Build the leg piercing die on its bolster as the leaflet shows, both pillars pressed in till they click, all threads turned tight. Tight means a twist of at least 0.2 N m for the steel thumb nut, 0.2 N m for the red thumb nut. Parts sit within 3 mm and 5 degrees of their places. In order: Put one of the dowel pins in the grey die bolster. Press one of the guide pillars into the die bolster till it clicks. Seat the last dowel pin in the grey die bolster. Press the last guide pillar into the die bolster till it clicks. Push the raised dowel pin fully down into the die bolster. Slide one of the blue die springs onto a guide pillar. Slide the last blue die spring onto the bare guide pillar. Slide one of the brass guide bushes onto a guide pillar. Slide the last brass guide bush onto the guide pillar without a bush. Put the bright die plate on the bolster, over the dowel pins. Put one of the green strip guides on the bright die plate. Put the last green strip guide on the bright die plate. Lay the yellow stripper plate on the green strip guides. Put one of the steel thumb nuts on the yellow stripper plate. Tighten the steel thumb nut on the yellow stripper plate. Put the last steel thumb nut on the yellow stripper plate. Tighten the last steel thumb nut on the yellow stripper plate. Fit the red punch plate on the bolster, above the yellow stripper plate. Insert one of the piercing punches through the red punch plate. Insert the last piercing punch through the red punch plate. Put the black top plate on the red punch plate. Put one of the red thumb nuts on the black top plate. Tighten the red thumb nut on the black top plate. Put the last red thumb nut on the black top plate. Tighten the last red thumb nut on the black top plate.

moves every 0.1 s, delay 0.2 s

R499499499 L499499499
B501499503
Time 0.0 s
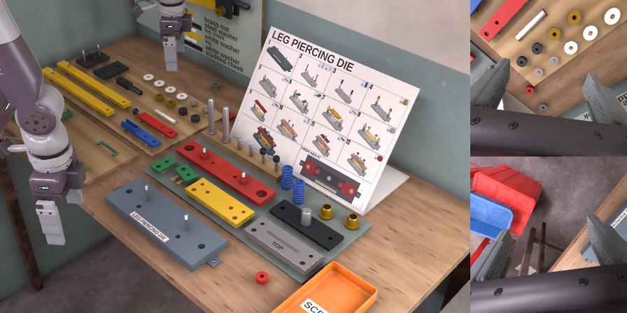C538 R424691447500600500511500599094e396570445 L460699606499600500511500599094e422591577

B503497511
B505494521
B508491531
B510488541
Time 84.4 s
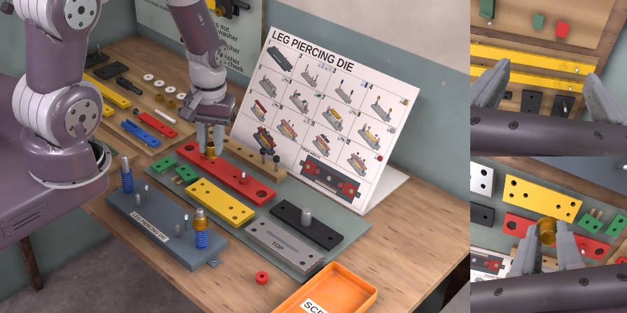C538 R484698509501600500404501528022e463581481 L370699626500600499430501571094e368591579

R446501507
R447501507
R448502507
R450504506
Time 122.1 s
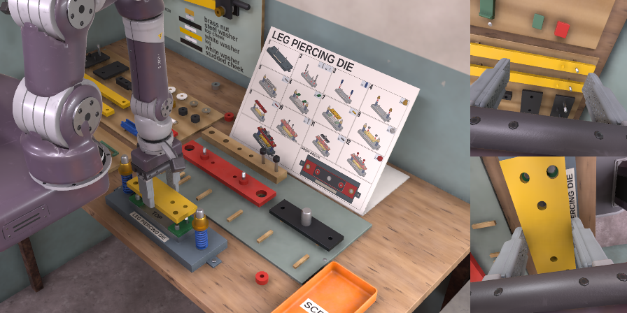C538 R460719495500600500428500431056e455592486 L370699626500600499430501571094e368590580

Re499505499
R499498499
hold
R500497499
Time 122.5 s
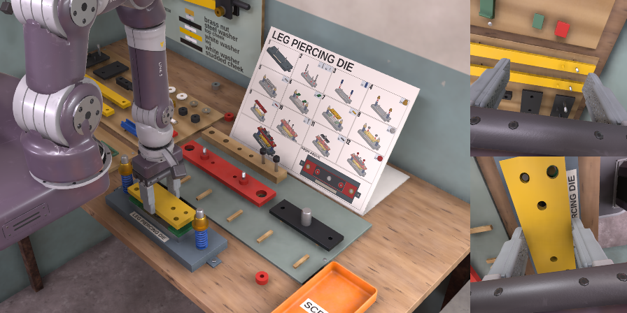C538 R460722495500600500428500431056e455596487 L370699626500600499430501571094e368590580

hold
hold
R500502499e497506494 Le500500501
R500507499e499511496
R500506498e500509500 Le500501501
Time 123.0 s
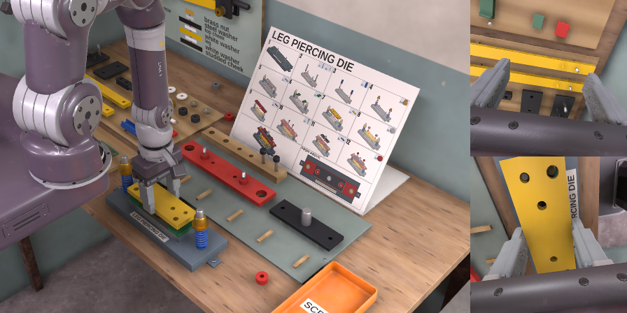C538 R460723495500600500428500431056e455596487 L370699626500600499430501571094e368590580

R500507498
R500508498
hold
hold
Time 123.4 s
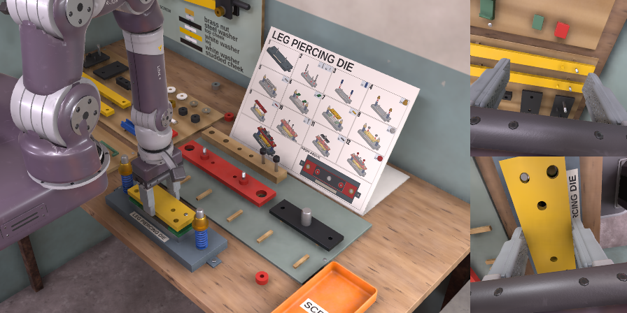C538 R460724495501600501428501431056e455598486 L370699626500600499430501571094e369590580

hold
R500510498499500501511
hold
hold
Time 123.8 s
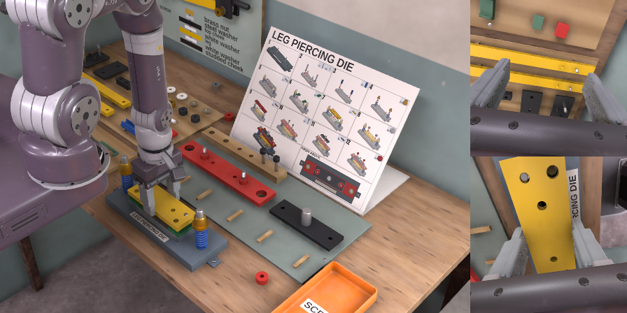C538 R460724495501600501428501431056e455598485 L370699626500600499430501571094e369590580

hold
hold
hold
hold
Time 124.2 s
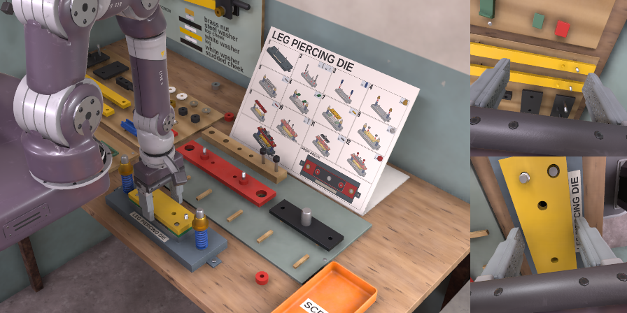C538 R460727495500600500428500431067e455600486 L370700626500600499430501571094e369590580

hold
hold
hold
R500488499e500489500 L503488494e500500501
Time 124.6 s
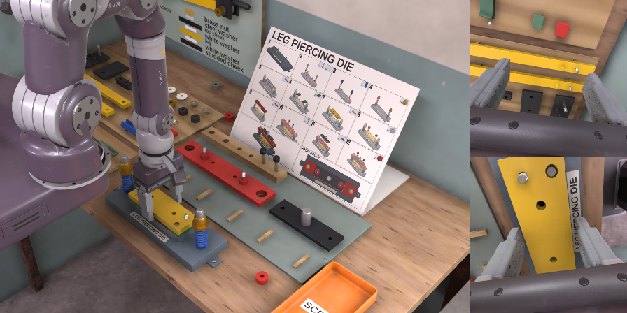C538 R460726495500600500428500431067e455600486 L370699626500600499430501571094e368590580

R500476499e500477500 L508476488e502493496
R500469498e500470501 L516469478e509473479
R500466498 L524467469
R500470498e500470502 L528469465e508482484
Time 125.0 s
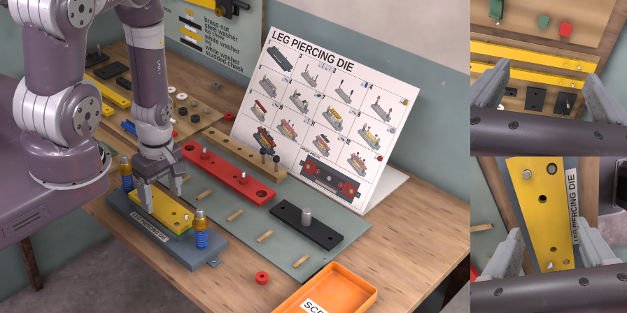C538 R460720495500600500428500431067e455595486 L373693623500600499430501571094e369586577

R500477498 L530472462
R500488500 L531474462
Re501495503 L531476460
Re503498506 L532478459
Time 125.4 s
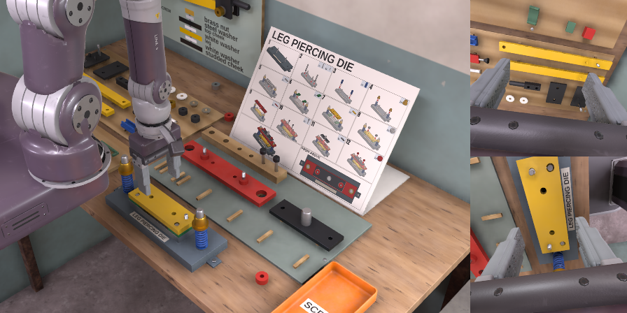C538 R460708495500600500428500431067e455583485 L385680608499600500430500571094e375572564

R500499498 L533480459500500499500
L533481459
L533483458
L533486459
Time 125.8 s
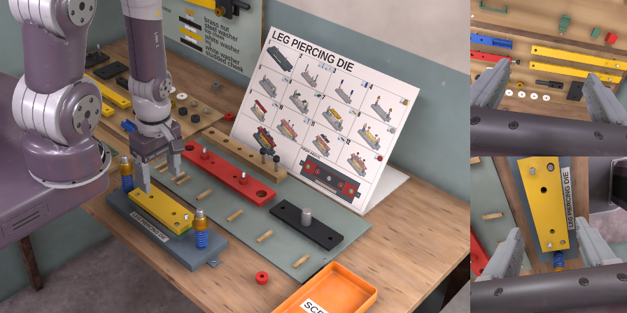C538 R460708495500600500428500431067e455582486 L399671591500600501430499571094e381563549

L531490462
Re501499504 L523496471
L515502481
L507503490
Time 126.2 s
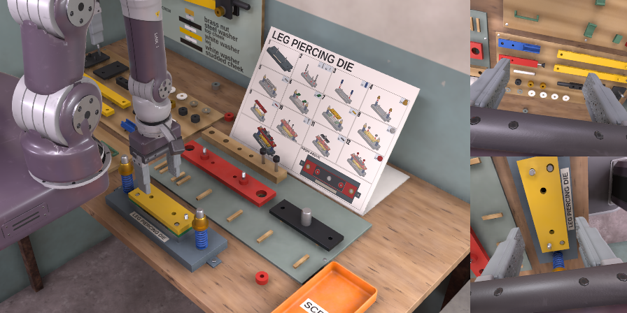C538 R460708494500600500428500431067e455582485 L413666575499600501430499571094e384558537

L502501496
hold
hold
hold
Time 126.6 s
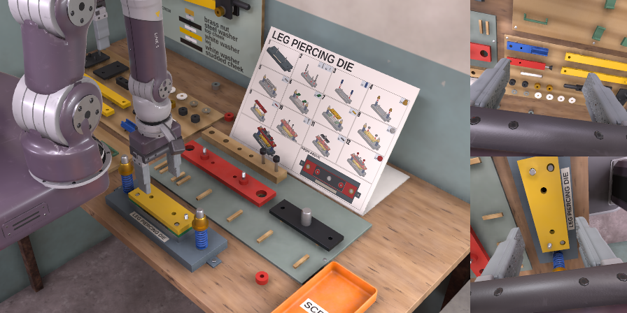C538 R460708494500600500428500431067e455582486 L415667571500600500430500571094e385558535

hold
L499498499
L499498498
hold
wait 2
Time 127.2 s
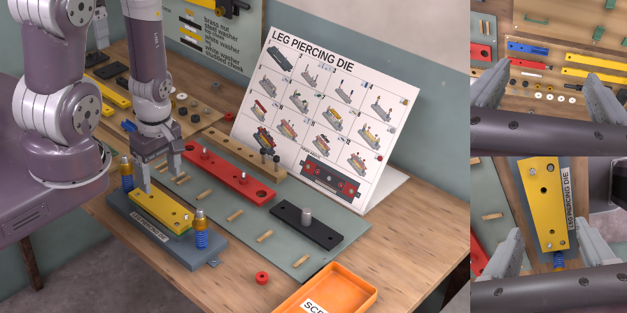C538 R460708494500600500428500431067e455582485 L415667571500600500430500571094e385557535

B501503500
B502510500
B504521500
B507532500
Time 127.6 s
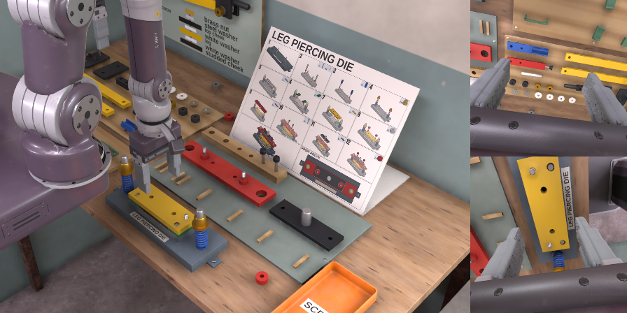C538 R460708495500600500428500431067e454582486 L415666571500600500430500571094e385557535

B509541500
B511549500
B512556500
B513560500
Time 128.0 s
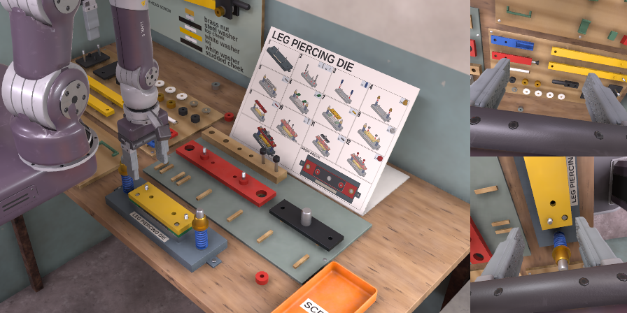C538 R451708508500600500428500431067e447582497 L406667585500600500430500571094e378557547

B514562500
B514563501
B513562501
B513559500
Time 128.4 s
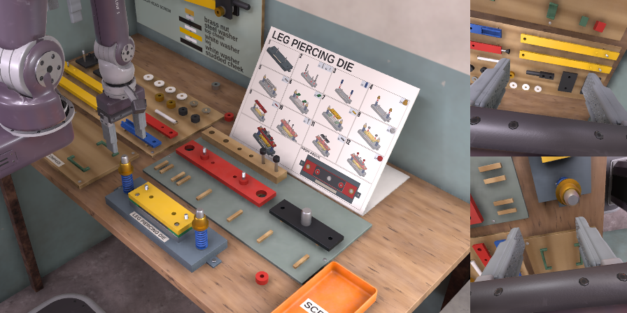C538 R436707532500600500428500431067e433581520 L392667608500600500430500571094e364557569

B512553500
B510546500
B508538500
B506528500
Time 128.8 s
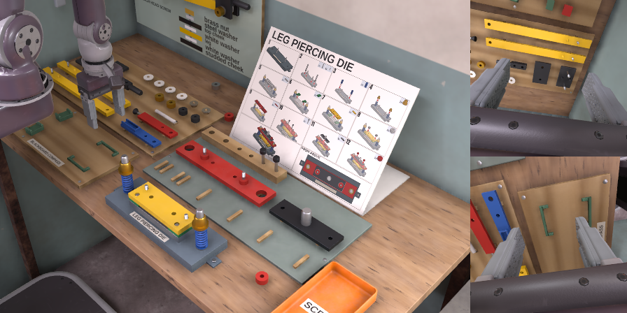C538 R422708554500600500428500431067e419582542 L377667631500600500430500571094e349557592

B504517500
B502507500
hold
hold
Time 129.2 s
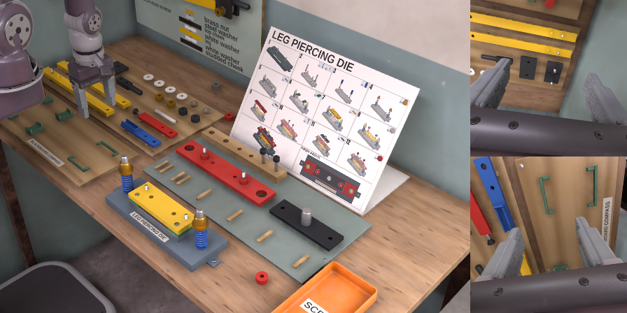C538 R416707563500600500428500431067e412582553 L372667640500600500430500571094e342557603

hold
hold
hold
hold
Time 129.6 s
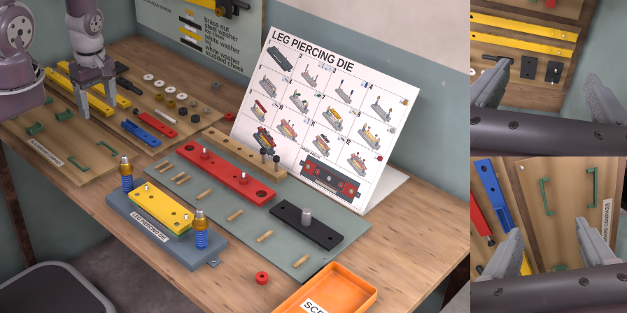C538 R417708563500600500428500431067e412582554 L372666639500600500430500571094e342557603

hold
hold
hold
L499502499
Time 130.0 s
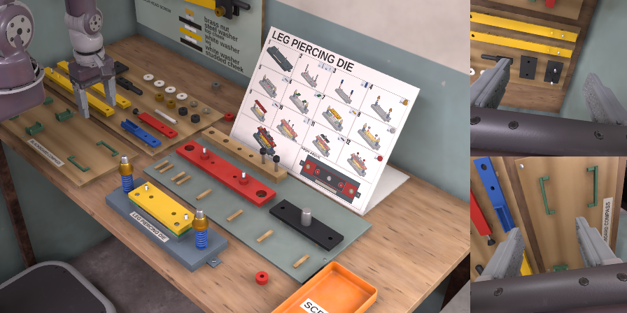C538 R417708563500600500428500431067e412582554 L372667639500600500430500571094e342557603

Re499500498 L499505499e500506500
Re498500496 L499508499e499510499
R499498499e497500494 L500510499e499512499
Re495500492 L500511499e500513500
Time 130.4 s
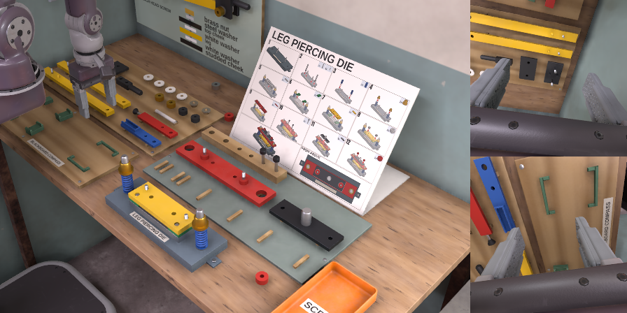C538 R417708563500600500428500431067e411582554 L372669639500600500430500571094e342558604

Re495502490 L499514499e500515500
Re494503489 L499516499e500516500
Re494503489 L500517499e501517501
Re494503489 L500519499e502517502
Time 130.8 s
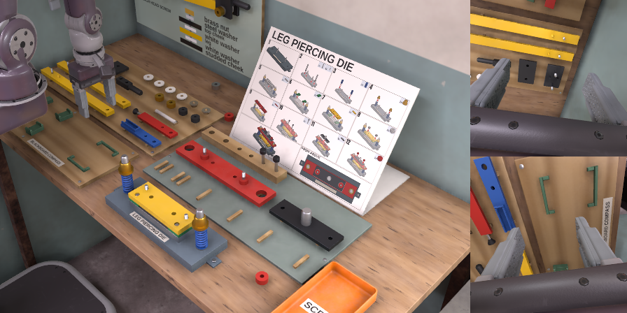C538 R417707563500600500428500431067e409582550 L372675639500600500430500571094e342564604

R500500499e494504489 L499518499e501516502
Re495504490 L499515499e500515500
Re495504490 L499513499e499515499
Re494505489 L500514499e500515500
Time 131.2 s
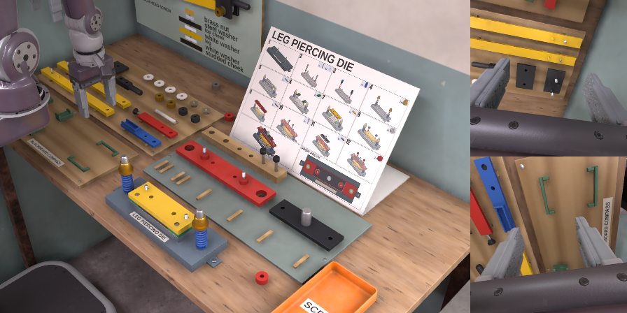C538 R417707563500600500428500431067e407584545 L372683639500600500430500571094e343572604

Re493506489 L500513499e500514500
Re494505490 L499512499e499514500
Re494506490 L499512499e499513500
Re494506490 L499513499e500513500
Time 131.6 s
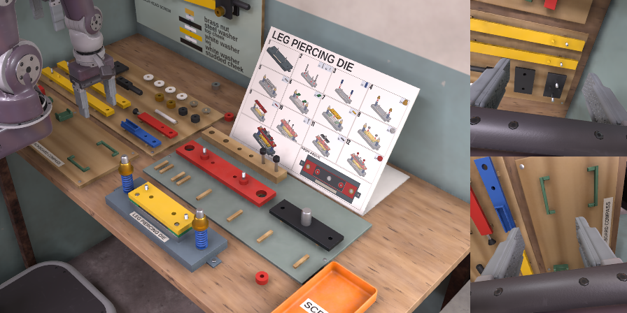C538 R417707563500600500428500431067e404586540 L372689639500600500430500571094e343579604

R500500500e495506491 L500512499e500513500
Re495507491 L500511499e500512500
Re495506492 L500511499e500512500
Re495506492 L499511499e500512500
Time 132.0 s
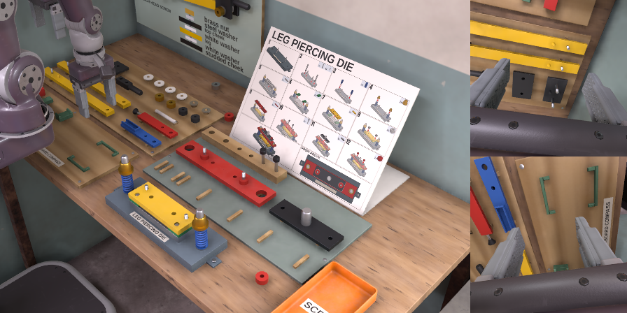C538 R417707563500600500428500431067e401588536 L372695639500600500430500571094e343584604

Re495507492 L499509500e499511499
R500501499e495507492 L499507500e498510498
Re496507493 L500505499e498509497
Le499504499
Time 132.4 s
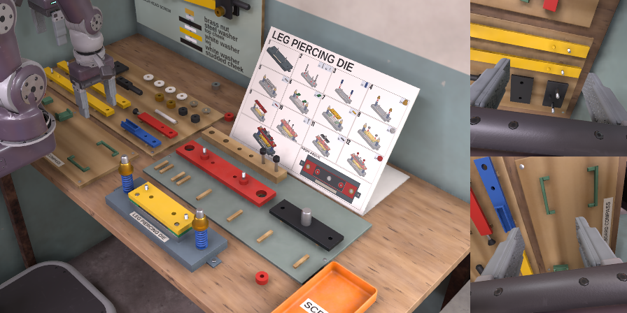C538 R417707563500600500428500431067e399591532 L372700639500600500430500571094e343590604

Re499501499 Le500501500
hold
hold
hold
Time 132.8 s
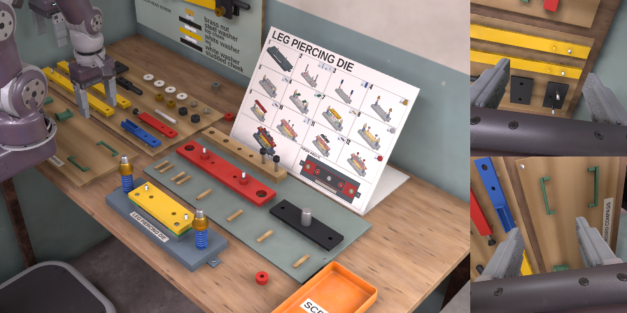C538 R417708563500600500428500431067e398592530 L372701639500600500430500571094e342592603

R505491502500507500466
R512484504500514500500e502492498 Le500501500
R519486507500517500500e508492506 Le500502500
R524493509500518500500e513497511 Le500502500
R527497510500519499500
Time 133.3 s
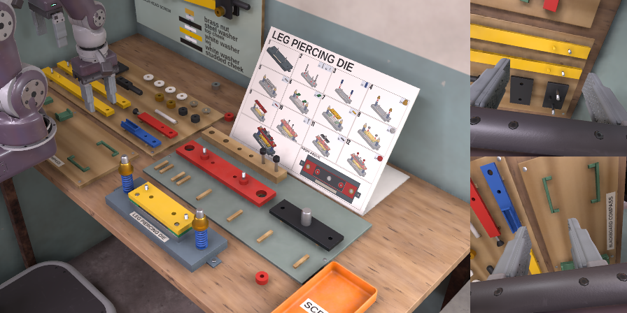C538 R419704564500600500421500439034e398591529 L372701639500600500430500571094e342592603

R527499511500519499500
R527501511500519499500
R527502510500519499500
R526503511500519499500
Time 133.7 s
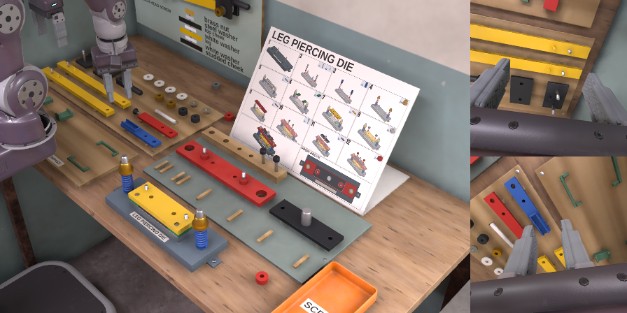C538 R431702568499600500407499463033e404591533 L372701639500600500430500571094e342592603

R526504511500519499500
R526505511500519499500
R526506511500518499500
R526506511501518499500
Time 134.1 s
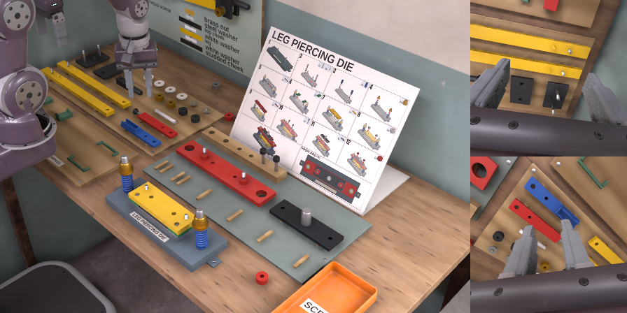C538 R443704573500600500400500492033e412595539 L372701639500600500430500571094e342592603

R525506511501519499500
R525506511500519499500
R525506512500519499500
R525507512500519499500
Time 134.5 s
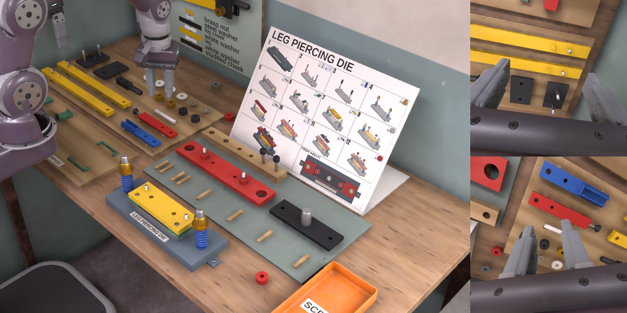C538 R455706578500600500402500521033e420600544 L372701639500600500430500571094e342592603

R525508512501518499500
R524507512503518498500
R523507513504518497500
R522507513506517495500
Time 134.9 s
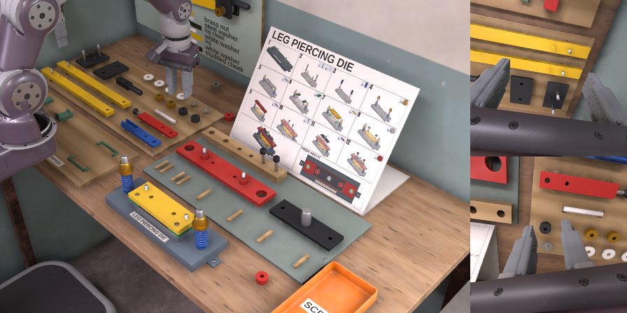C538 R466710584500600500412500548033e428607549 L372701639500600500430500571094e342592603

R522507513507516494500
R522507513508516493500
R523507513507516492500
R522507512506515491500
